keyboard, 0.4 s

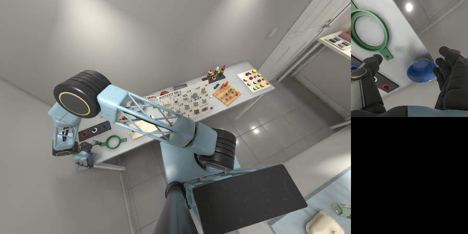R -603 892 148, -6 100 2, -29 1 -96, 135, tips 0 -80 176, 30 78 178, 0 78 178, -30 78 178. Base. Camera 984, 0 89 45, 100 0 0

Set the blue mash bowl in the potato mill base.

> a68 f3 s19 q15 l3
